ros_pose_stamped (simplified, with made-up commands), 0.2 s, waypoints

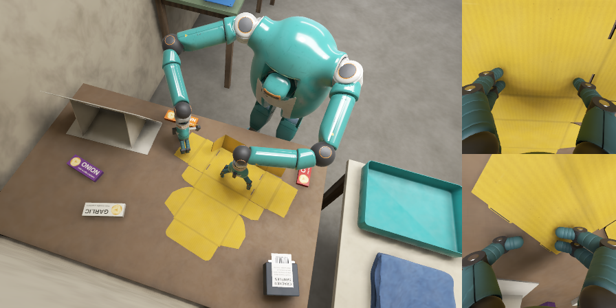R 508 -263 3, 21 2 -98, 58 81 14, 45, tips 0 -31 128, 12 31 131, -12 31 131. L 512 53 18, 4 -1 -100, -6 100 -1, 113, tips 0 65 145, 12 -64 147, -12 -64 147. Base. Camera 948 247 1146, -42 -22 -88, -56 83 5
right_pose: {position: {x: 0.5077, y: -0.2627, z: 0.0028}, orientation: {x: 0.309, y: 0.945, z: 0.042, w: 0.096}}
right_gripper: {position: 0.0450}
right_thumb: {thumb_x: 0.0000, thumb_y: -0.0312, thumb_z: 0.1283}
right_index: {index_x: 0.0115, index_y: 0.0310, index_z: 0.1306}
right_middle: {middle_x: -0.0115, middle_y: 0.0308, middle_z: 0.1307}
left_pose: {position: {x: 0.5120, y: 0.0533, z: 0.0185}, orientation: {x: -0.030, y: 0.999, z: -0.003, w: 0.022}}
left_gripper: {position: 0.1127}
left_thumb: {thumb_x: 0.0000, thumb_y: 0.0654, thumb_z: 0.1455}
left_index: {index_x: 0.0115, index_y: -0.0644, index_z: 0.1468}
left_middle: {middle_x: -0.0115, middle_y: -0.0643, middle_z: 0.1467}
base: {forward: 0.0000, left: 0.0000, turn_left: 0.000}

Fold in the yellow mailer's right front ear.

right_pose: {position: {x: 0.5085, y: -0.2541, z: -0.0007}, orientation: {x: 0.308, y: 0.945, z: 0.046, w: 0.095}}
right_gripper: {position: 0.0479}
right_thumb: {thumb_x: 0.0000, thumb_y: -0.0336, thumb_z: 0.1311}
right_index: {index_x: 0.0115, index_y: 0.0308, index_z: 0.1305}
right_middle: {middle_x: -0.0115, middle_y: 0.0309, middle_z: 0.1306}
left_pose: {position: {x: 0.5117, y: 0.0537, z: 0.0135}, orientation: {x: -0.030, y: 0.999, z: -0.006, w: 0.021}}
left_gripper: {position: 0.0979}
left_thumb: {thumb_x: 0.0000, thumb_y: 0.0614, thumb_z: 0.1465}
left_index: {index_x: 0.0115, index_y: -0.0604, index_z: 0.1475}
left_middle: {middle_x: -0.0115, middle_y: -0.0647, middle_z: 0.1466}
base: {forward: 0.0000, left: -0.0001, turn_left: 0.000}
